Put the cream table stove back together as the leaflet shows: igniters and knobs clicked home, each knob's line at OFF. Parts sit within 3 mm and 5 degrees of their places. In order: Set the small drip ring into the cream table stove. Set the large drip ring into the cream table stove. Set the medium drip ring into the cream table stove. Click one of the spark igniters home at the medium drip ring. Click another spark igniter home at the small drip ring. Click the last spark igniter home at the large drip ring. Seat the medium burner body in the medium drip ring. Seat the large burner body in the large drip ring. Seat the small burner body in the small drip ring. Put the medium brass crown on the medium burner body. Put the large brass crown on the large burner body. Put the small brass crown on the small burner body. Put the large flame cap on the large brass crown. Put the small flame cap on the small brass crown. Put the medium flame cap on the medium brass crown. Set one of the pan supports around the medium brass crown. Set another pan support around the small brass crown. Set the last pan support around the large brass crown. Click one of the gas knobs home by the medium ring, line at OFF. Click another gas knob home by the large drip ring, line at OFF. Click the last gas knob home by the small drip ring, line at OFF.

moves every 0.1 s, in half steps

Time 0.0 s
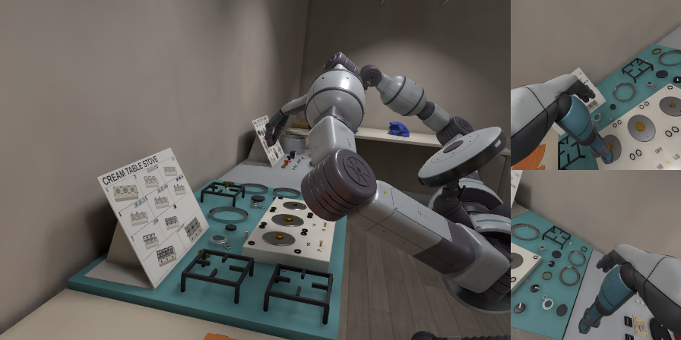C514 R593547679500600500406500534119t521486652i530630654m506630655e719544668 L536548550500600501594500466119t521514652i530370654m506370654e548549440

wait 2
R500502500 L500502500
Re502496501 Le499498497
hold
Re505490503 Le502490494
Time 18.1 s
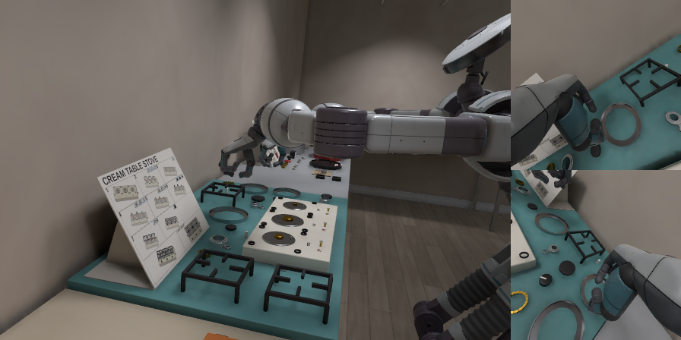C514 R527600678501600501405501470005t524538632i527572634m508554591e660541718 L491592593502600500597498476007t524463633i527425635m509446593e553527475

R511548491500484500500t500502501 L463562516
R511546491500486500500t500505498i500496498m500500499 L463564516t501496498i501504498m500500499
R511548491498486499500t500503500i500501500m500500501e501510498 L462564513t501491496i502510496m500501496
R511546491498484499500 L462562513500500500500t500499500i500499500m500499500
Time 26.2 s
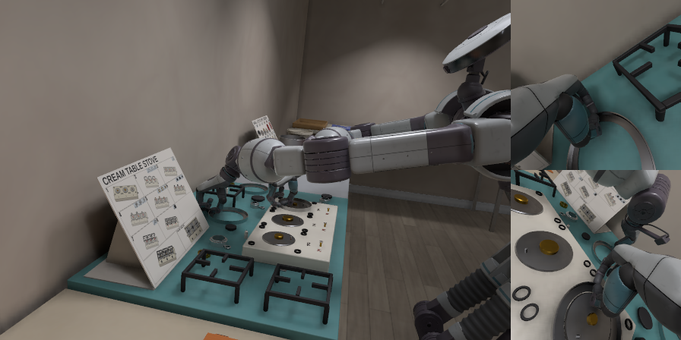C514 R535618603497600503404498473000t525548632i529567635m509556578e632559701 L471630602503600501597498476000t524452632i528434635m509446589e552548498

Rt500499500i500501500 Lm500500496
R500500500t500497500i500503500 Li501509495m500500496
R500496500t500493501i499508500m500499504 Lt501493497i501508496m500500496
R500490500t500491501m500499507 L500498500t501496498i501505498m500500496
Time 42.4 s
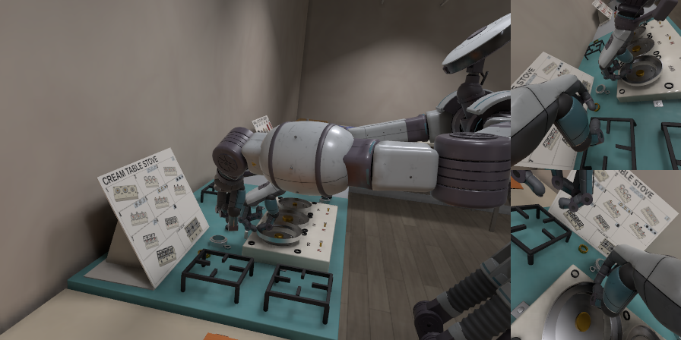C514 R512615531502600499400502507000t524548633i528566635m509556579e584559635 L493595489500600500527500404011t524464633i526419635m509446593e594529409

R498504492
R501508496
R500510500
R500512500
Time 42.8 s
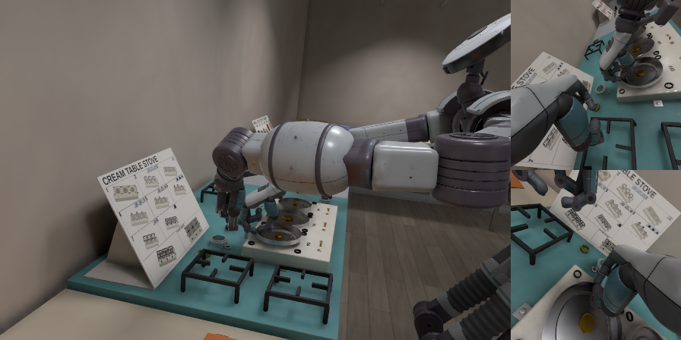C514 R512616530502600500400502507000t524548633i528566635m509556579e584560634 L493595489500600500527500404011t524464633i526419635m509446593e594529409

R500510500
R501510498
R500508500
R500506500
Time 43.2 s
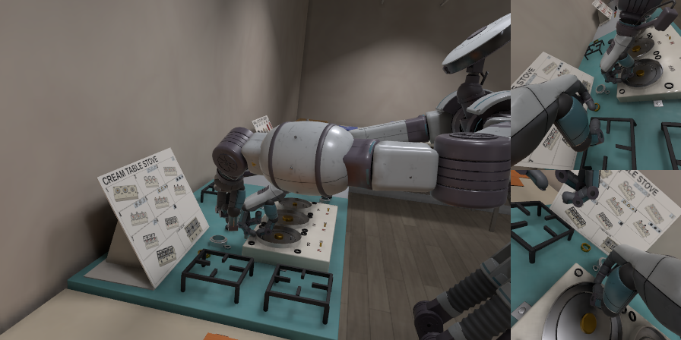C514 R512618530502600499400502507000t524548633i528566635m509556579e585561634 L493595489500600500527500404011t524464633i526419635m509446593e594529409

hold
hold
hold
hold
R500500500t501505498i501495498
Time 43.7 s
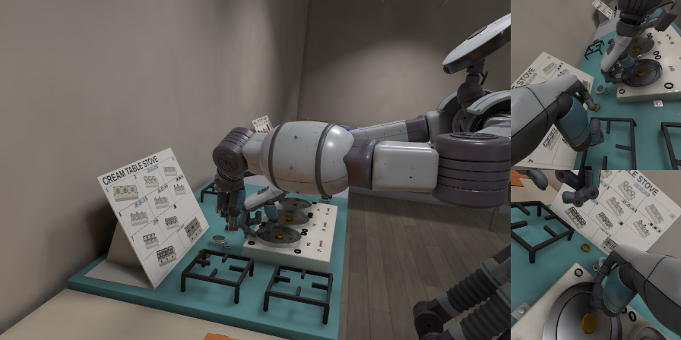C514 R512618530502600499400502507000t524548633i528566635m509556579e585561634 L493595489500600500527500404011t524464633i526419635m509446593e594529409

Rt500501500i500499500
Rt500499500i500501500
R500500500 L500502500
Rt500499500i500502500 L500504500
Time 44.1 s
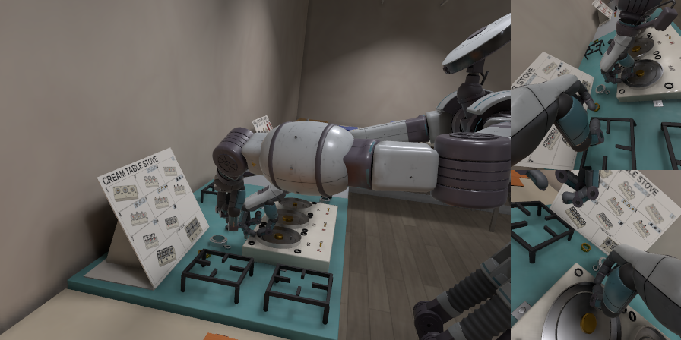C514 R512618530502600499400502507000t524547633i528567636m509556579e585561634 L493595489500600500527500404011t524464633i526419635m509446593e594529409

Rt500498500 L500508500
R500496500t500494500i499506500m500500501 L500512500
R500490500t500497500i499502500m500499504 L501516503
R500480500t500496500i499505500m500499506e494482501 L502520508500502500500
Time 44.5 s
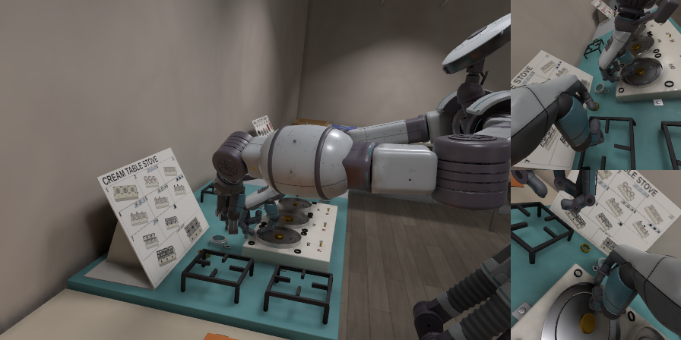C514 R512617530502600499400502507000t524543633i527571636m509555581e585560634 L493598489500600500527500404011t524464633i526419635m509446593e594530409

R498472506t500495500i499506500m500498509 L504524519500506500500
R493472524502502501500t500492500i499509499m500499509 L505526539500510500500
R488480550m500500507 L507528558500514500500
R481492584500502500500t500497500m500500504e518490563 L510530574500518500500e467508531
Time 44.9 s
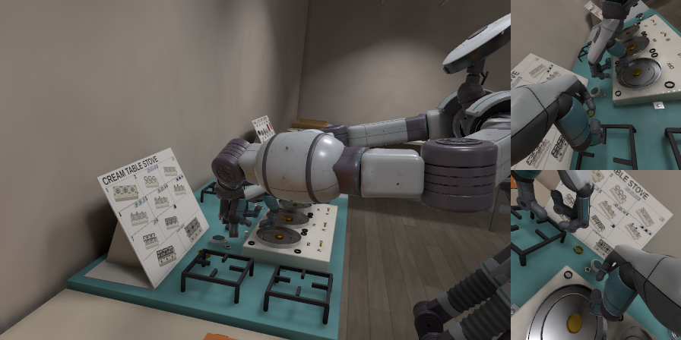C514 R511612536502600500400502508011t524536633i526580635m509554591e585557638 L494603498501600500520500402011t524464633i526419635m509446593e590532412

R475498611498504499500m500500502e526490583 L511530583500520500500e462508534
R472500629500504500500e533492590 L512528586499520502500e461510539
R472500633500504500500m500500501e537494591 L513530584500520500500e460516541
R469498634500504500500e541490589 L511528583500520500500e461516543
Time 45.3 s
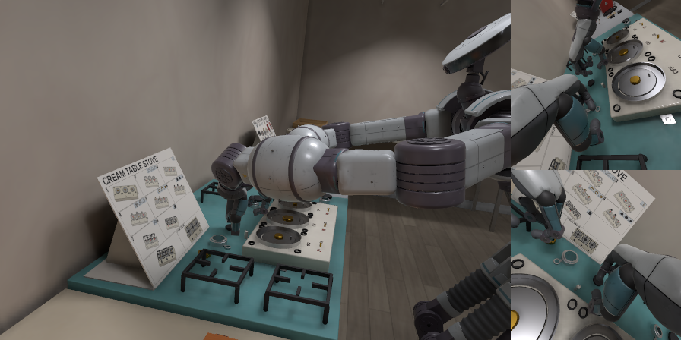C514 R505612562502600500401502511011t524536633i526580635m509554592e591555655 L497609515500600500506500400011t524464633i526419635m509446593e583534420

R470500632500506500500e542490584 L511532583500520500500e460518548
R469500634500506500500e543490578 L511530583500520500500e460518548
R471500635500504500500e544490574 L511530583500520500500e461518551
R469498637500504500500e545490569 L511528583500520500500e461518553
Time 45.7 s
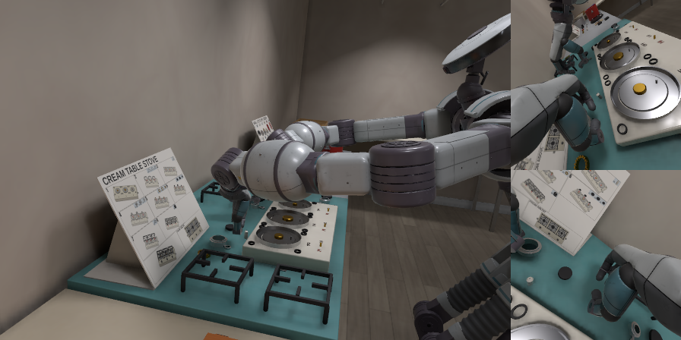C514 R500612589502600500401502514011t524536633i526580635m509554593e600553671 L499615531500600500491500400011t524464633i526419635m509446593e574538430

R471498635500506500500e544490564 L511526583500520500500e463516557
R471500635e543490558 L512524581500518500500e466516557
R470500632499504502500e542488553 L510520574500516500500e468516553
R469500634499506502500e540490547 L509518562500514500500e474514545
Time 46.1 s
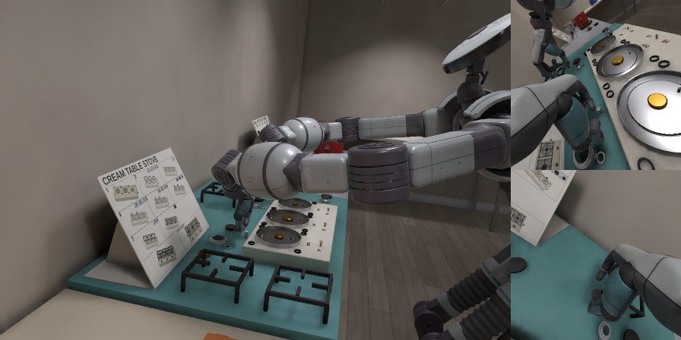C514 R494612616501600500402501517011t524536633i526580635m509554593e608551683 L502620547501600500479500402011t524464633i526419635m509446593e567541441

R469500634e537492542 L507512543502510501500e482510534
R471498635500506500500e533490537 L501508523502506501500
R472500633e529490532 L502506508
R470498632501506503500e525492527
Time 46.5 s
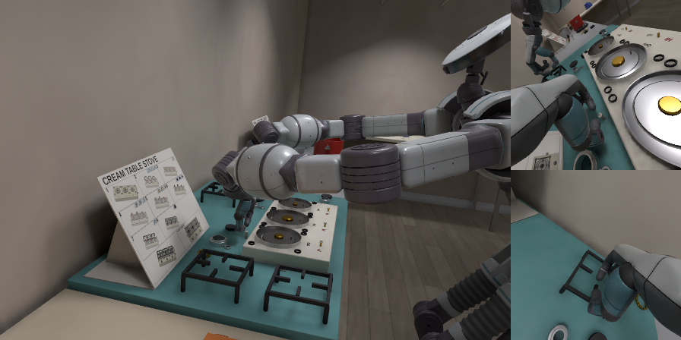C514 R488612643502600500402502521011t524536633i526580635m509554593e615549690 L503622552500600500475500403011t524464633i526419635m509446593e565543446

R471500631e521494522
R474506623501504503500e516496516
R477516608500504500500
R482532575
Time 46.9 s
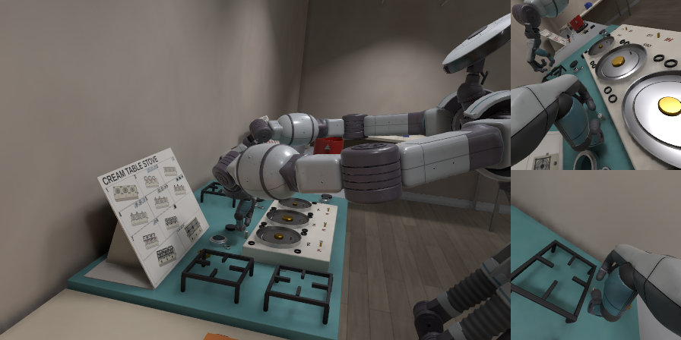C514 R483614667501600499403502524011t524536633i526580635m509554593e618548693 L503622552500600500475500403011t524464633i526419635m509446593e565543446

R490546546502502501500
R495544521 L498500499
R498530506
R500514500
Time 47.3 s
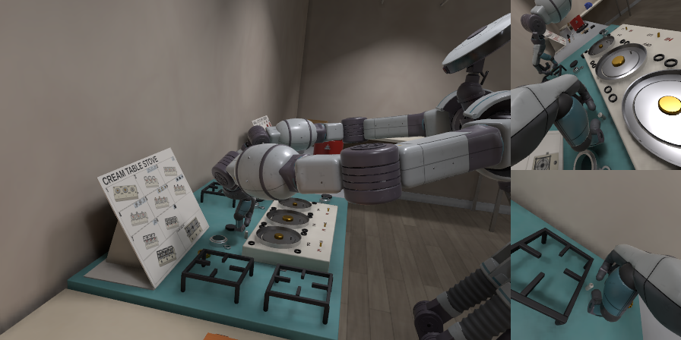C514 R482621671501600500403501524011t524536633i526580635m509554593e618552692 L503622552500600500475500403011t524464633i526419635m509446593e565543446

hold
hold
hold
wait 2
L508506503
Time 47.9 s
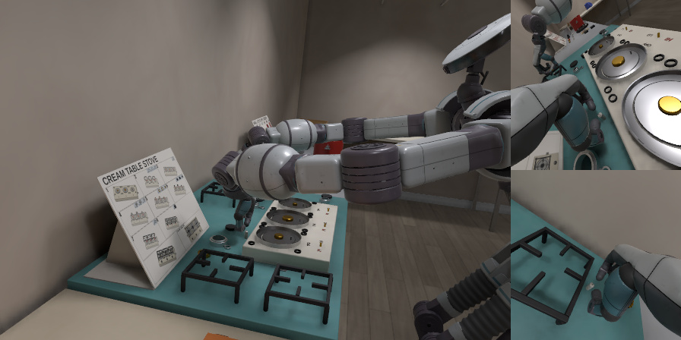C514 R482622671501600500403501524011t524536633i526580635m509554593e619552692 L503622552500600500475500403011t524464633i526419635m509446593e565543446

L514514505497500501500
L512526503
L504532501t500499500i500502500
L500528500t500496500i500505500
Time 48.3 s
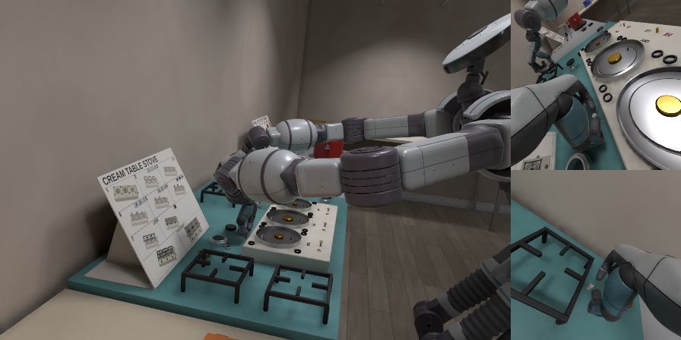C514 R482622671501600500403501524011t524536633i526580635m509554593e619552692 L505627552500600499475499403010t524463633i526420635m509446593e565545446

R498500499 L498518499
Li500505500
Lt500498500i500505500
Lt500498500i500505500
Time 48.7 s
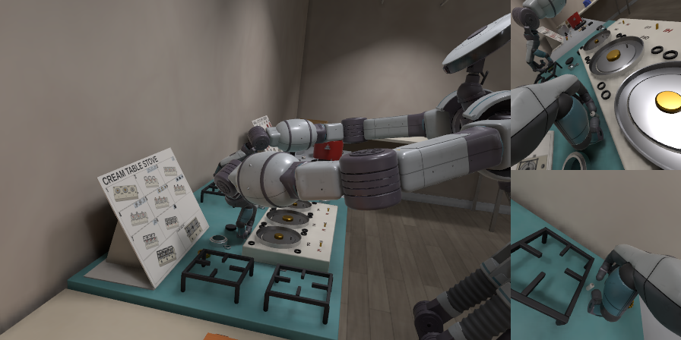C514 R482622671501600500403501524011t524536633i526580635m509554593e618552692 L504628552500600499475499403003t524460633i527427636m509446593e565546447

Lt500497500i501505500
Lt500497500i501505500
Lt501500500i500502499
Lt501496498i501505497m500500498
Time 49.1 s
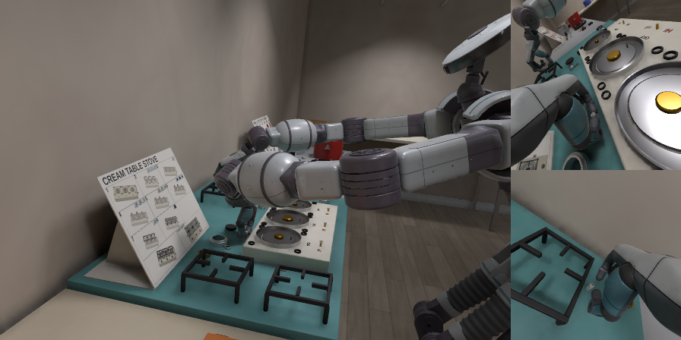C514 R482622671501600500403501524011t524536633i526580635m509554593e618552692 L504628552500600499475499403001t524459633i527430636m509446592e565546447

L500498500t501492496i501508495m500501496
L500488500t501490496i502509495
L500470500t501490496i502510495m500500496
L500442500m500500496e498468492
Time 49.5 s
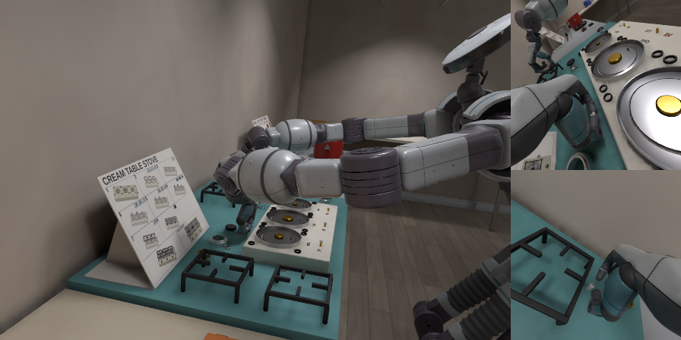C514 R482622671501600500403501524011t524536633i526580635m509554593e618552692 L504625552500600499475499403000t524457632i527431635m509446588e565545446

L504422498500498500500m500500496e501456484
L521420487500494500500m500500496e514458466
L540432474501490498500e531468444
L564456452501482498500m500500496e552472417
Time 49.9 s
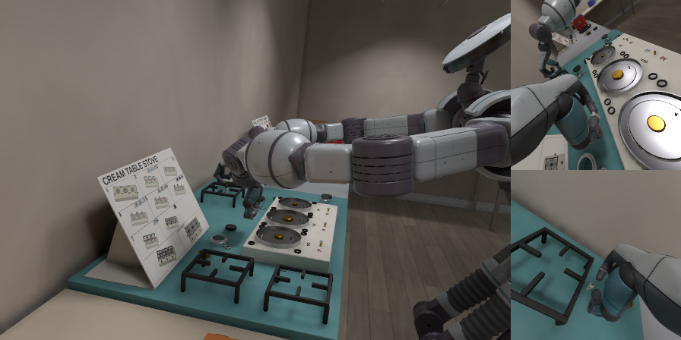C514 R482622671501600500403501524011t524536633i526580635m509554593e618552692 L509609549500600499480499402000t524457632i527431635m509446583e568537439

L586480435501474498500e573478397
L601496426501470498500m500499497e590482387
L606500427501470498500e595482393
L596504435501474498500e587484412
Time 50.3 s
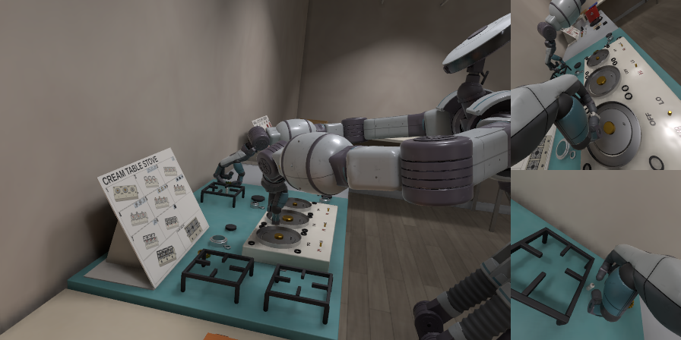C514 R482622671501600500403501524011t524536633i526580635m509554593e618552692 L529608534500600500501500400000t524457632i527431635m509445580e584532418

L577506448501478498500m500499499
L546512468500486500500
L524518483
L507516493499498497500
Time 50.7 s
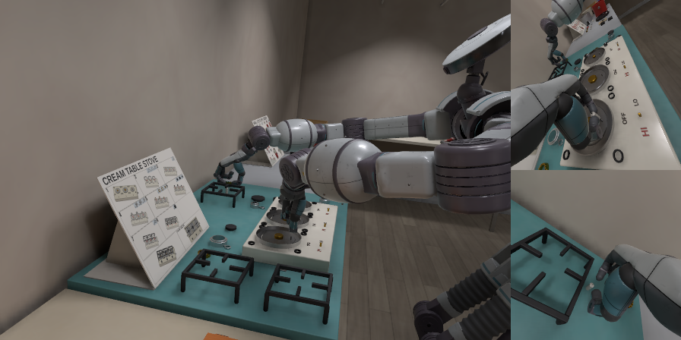C514 R482621671500600500403500524011t524536633i526580635m509554593e618553693 L538611528499600500509500400000t524457632i527431635m509444579e595531408

hold
hold
hold
hold
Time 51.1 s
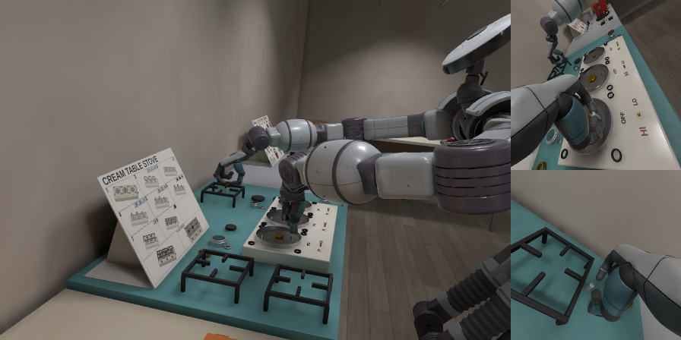C514 R482622671501600500403501524011t524536633i526580635m509554593e618553693 L538611528500600500510500401000t524457632i527431635m509444579e595532408

R498502499 L499500502502500501500
R495504497 L497502501
R495506494 L497506501504500501500
R495506494499500502500 L496506502504500501500
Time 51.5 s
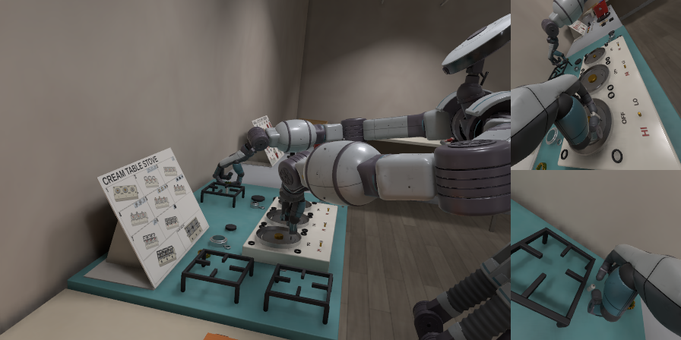C514 R481622670501600500403501524011t524536633i526580635m509554593e618553692 L538612528500600502510502401000t524457632i527431635m509444579e596532408

R496508495e498500496 L499508502504500501500
R498508499e497494498 L499508502
R498510499e498498496 L500510500
R500512500 L500512500
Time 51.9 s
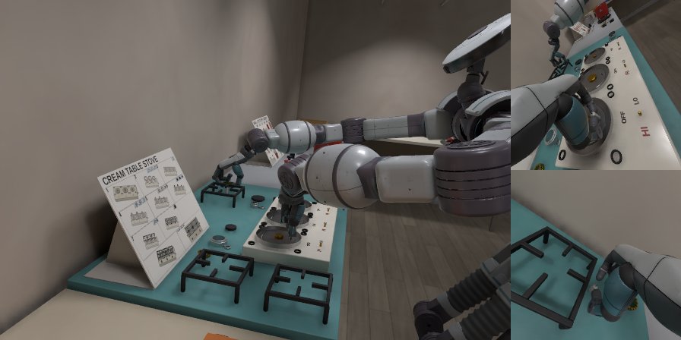C514 R481624670500600499403500524011t524536633i526580635m509554593e617553691 L537613528500600503510503401000t524457632i527431635m509444579e596532408

R500512500 L500510500
R501512503 L500512500
R499512502 L500512500t503491496
R500510500 L500512500
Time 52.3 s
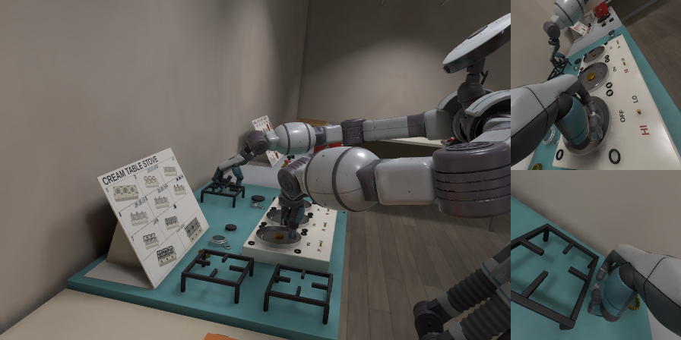C514 R481626670500600499403500524011t524536633i526580635m509554593e617554691 L538616528500600503510503401000t524457632i527431635m509444579e595533408

R500512500 L500512500
R500512500 L500512500
R500510500 L500514500
L500518500
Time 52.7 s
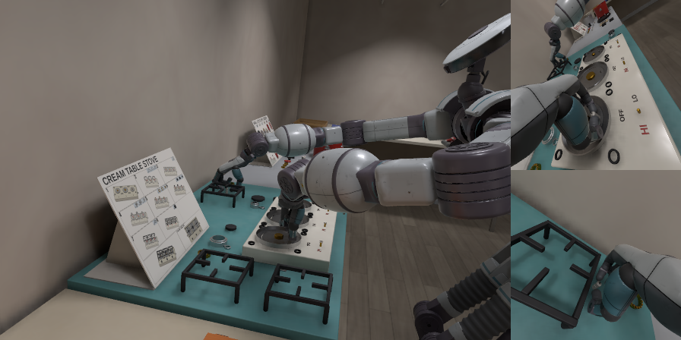C514 R481628670500600499403500524011t524536633i526580635m509554593e617555690 L537616528500600503510503401000t525457631i528431635m509444579e595533408

L500522500
R497500501 L500524500
R497502501 L498500499
hold
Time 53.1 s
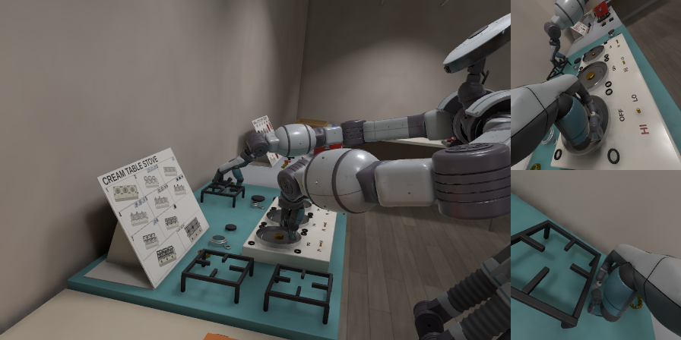C514 R481629670500600499403500524011t524536633i526580635m509554593e617555690 L537616528500600503510503401000t525458632i528431635m509444579e595534408

hold
L500504500t501490497
hold
hold
R500502500 L500500500
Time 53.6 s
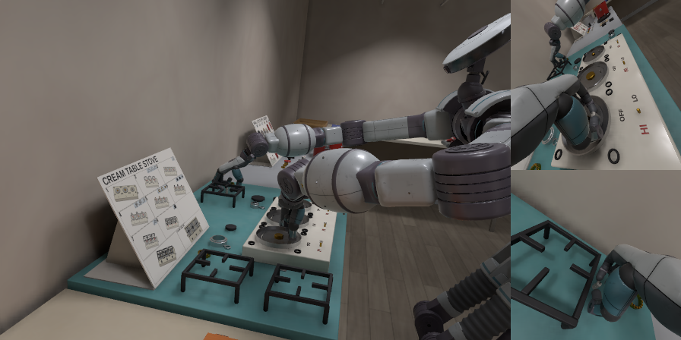C514 R481628670500600499403500524011t524536633i526580635m509554593e617555690 L537616528500600503510503401000t525458632i528431635m509444579e595534408

L500496500
hold
hold
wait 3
Rt500503500i500497500 L500500500t501495498i501505497
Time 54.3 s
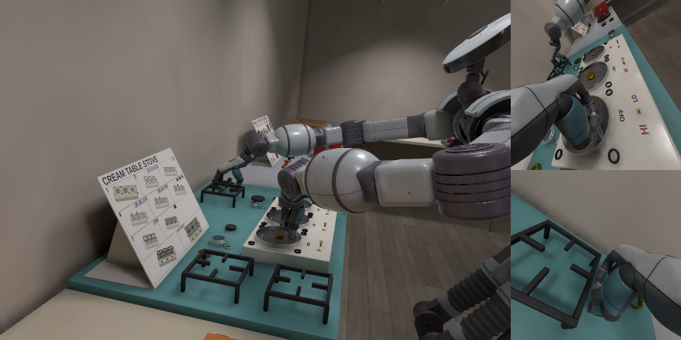C514 R481629670500600499403500524011t524536633i526580635m509554593e617555690 L538616528500600503510503401000t524457632i527431635m509444579e596534408

Rt500505500i500496500 L500502500t500499500i500501500
Ri500496500 Lt500501500i500499500
Ri500496500
Rt500502500i500496500 L498498499t500501500i500499500
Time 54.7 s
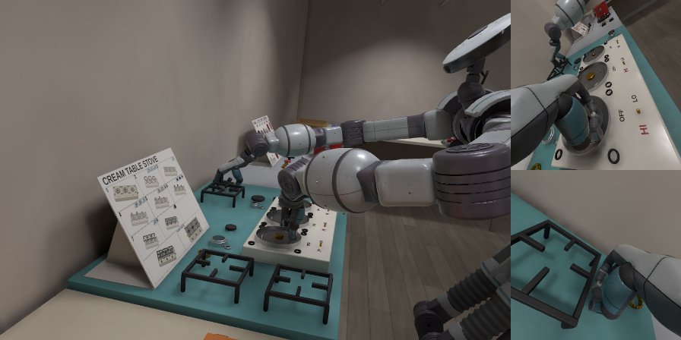C514 R481629670500600499403500524004t524540633i527576635m509554593e617555690 L538616528500600503510503401002t524459633i527429636m509444579e596534408

Ri500496500 L498492499t500501500i500499500
Rt500503500i500496500 L500482500t500505500i499495499m500500501
Rt500503500i500496500 L502470501t500502500m500501504
Rt500504500i500498500 L502460497500506500500t500504500i499493500m500501505
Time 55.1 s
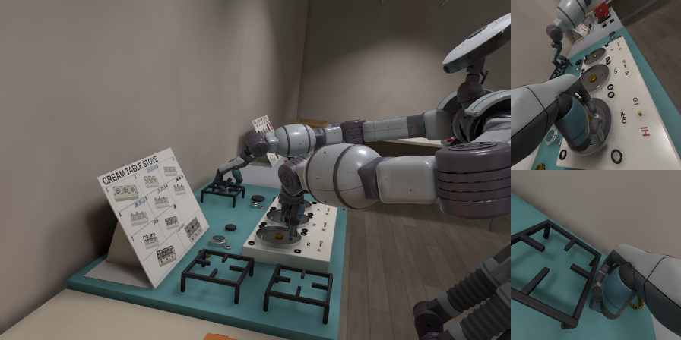C514 R481629670500600499403500524000t524542634i527572636m509554593e617555690 L537612528500600503510503401007t524462633i527425635m509445581e596533407

R500498500t501502498i501497498m500500499 L506458492500514500500t500504500i499493500m500500507
R500488500t501506496i501494496m500500496 L511472481500528500500i499495500m500500507
R500470500t502509495i502491495 L518490471500540500500t500501500m500500507e505498496
R502442497500498500500m500500496 L523500460500550500500m500501505e500496500
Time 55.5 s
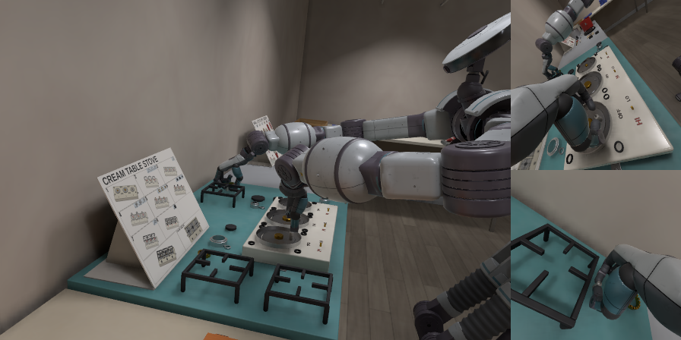C514 R481625670500600499403500524000t524544632i527571634m509554589e617554691 L540607524499600503488503401013t524465633i526419635m509445590e598532406

R511422491500494500500i502491496m500500496 L525500456500556500500m500500503
R532422474500486500500m500500496 L528500456498560499500m500500502
R554428457498476499500m500500496e538468540 L528500456498560499500
R579456438499464497500m500500496e553478546 L528500456498560499500
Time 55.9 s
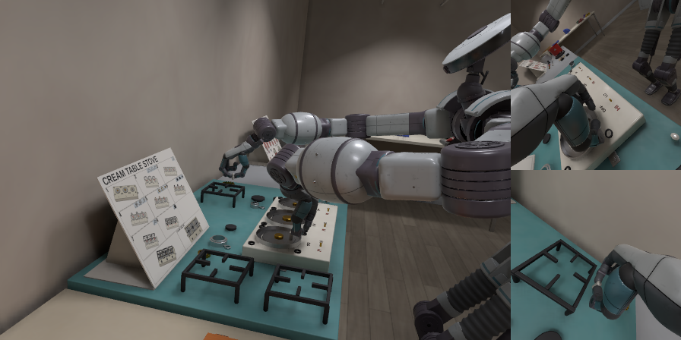C514 R489610664499600500401499512000t524544632i528570635m509554584e622548697 L545607514499600504450503414012t524465633i526419635m509445592e597532406

R595480425498456499500e558486547 L526502455497560498500
R606496415498452499500m500500496 L526502455497562498500
R608500414498450499500 L526502455497562498500
R609502412498450496500 L528502456497562501500
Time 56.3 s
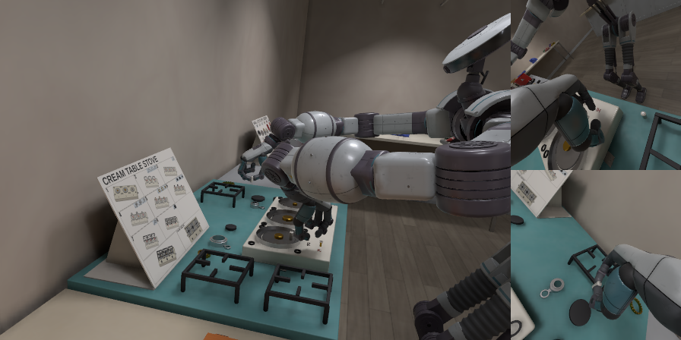C514 R509608647498600501402499479000t524544632i528570635m509554580e635547706 L551607505501600503419502442012t524465633i526419635m509445593e595533408

R610502410498450496500m500502498e545496526 L528502456496560499500e486496510
R609500412497450498500e540494523 L528504456496560499500e489494509
R609500412497448498500e535496519 L526506455496560499500e490496508
R609504412498448496500e529500515 L528522456496562499500e491504506
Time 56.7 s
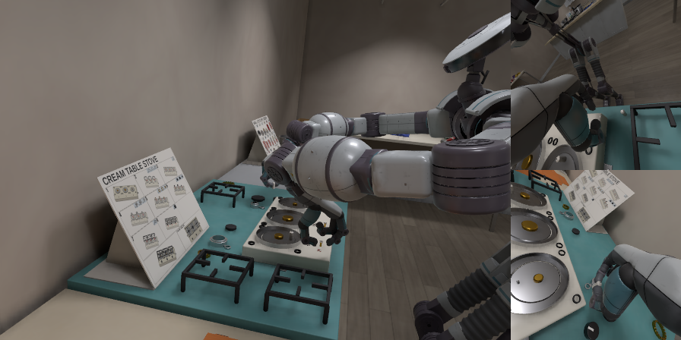C514 R531608629499600500415499447000t524544632i528570635m509556578e643546710 L556608496501600502402501480012t524465633i526419635m509445593e594532409

R607502411498450496500e522502510 L528538456496560499500e492508504
R605500414498452496500e514500507 L525554459497556501500
R599502420498454496500 L523562463497550501500
R578504435497462498500 L516552472497538501500
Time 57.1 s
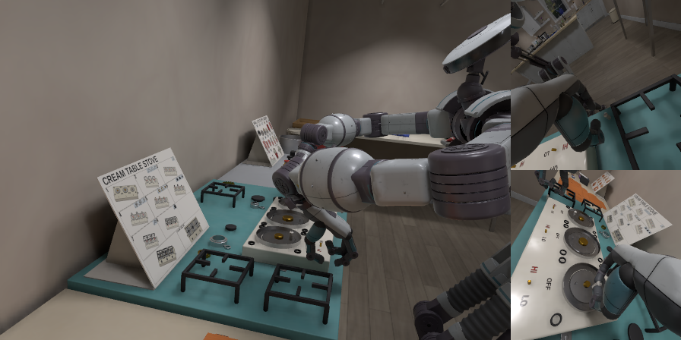C514 R551608612499600500437500423000t524544632i528570635m509556578e647546712 L561618488501600501402501517012t524465633i526419635m509445593e594534409

R556508454497474498500 L511534483496524499500
R531516475498486496500 L505516493497510501500
R514518490499494497500
R501514498
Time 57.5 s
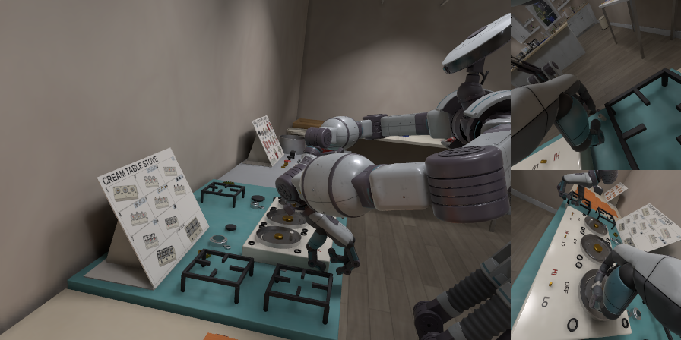C514 R557610607500600500444500417000t524544632i528570635m509556578e647548712 L561621486501600500403500524012t524465633i526419635m509445593e594536409

hold
hold
L500502500
hold
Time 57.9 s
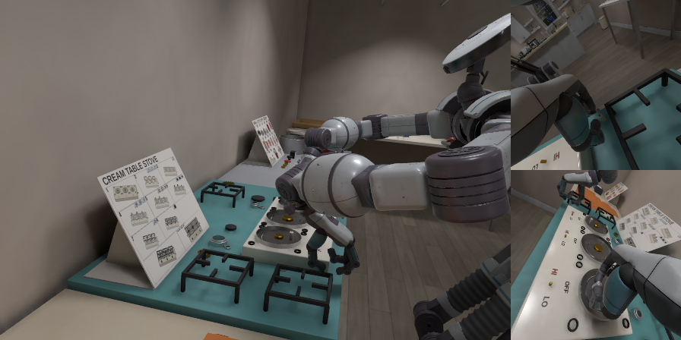C514 R557611607500600499444500417000t524544632i528570635m509556578e647549712 L561621486500600500403500524012t524465633i526419635m509445593e594536410

hold
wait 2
R500502500499500502500 L501502498
R500504500498500503500 L502504494500502500500
R498506499495500504500 L503506492
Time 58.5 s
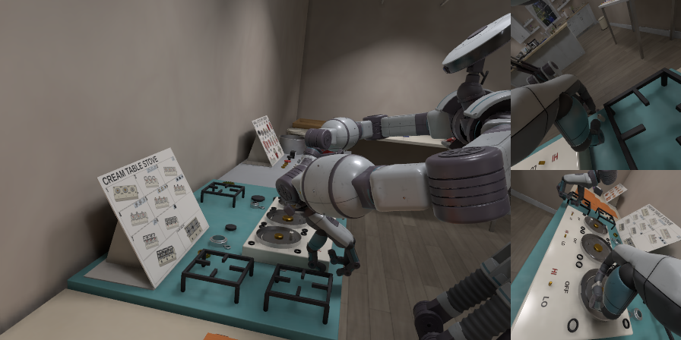C514 R557611607499600498444498417000t524544632i528570635m509556578e648549712 L562622486501600500403501525012t524465633i526419635m509445593e594536409

R498506499495500504500 L502506494
R500508500 L502508497499500502500
R500508500 L501510498
R500510500 L500512500
